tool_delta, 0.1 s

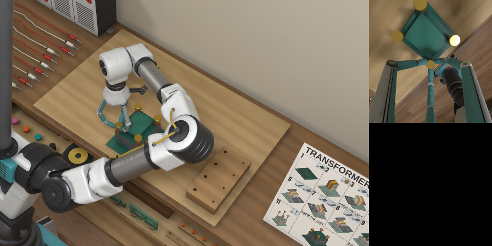R -126 1422 1035, 0 100 0, -39 0 -92, 18, tips 0 -15 197, 14 8 198, -12 8 198. Base. Camera 2343, 5 80 59, 100 -6 0

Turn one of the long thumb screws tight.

R501500499500501504525t500532486i458475475m541476476 B500500500
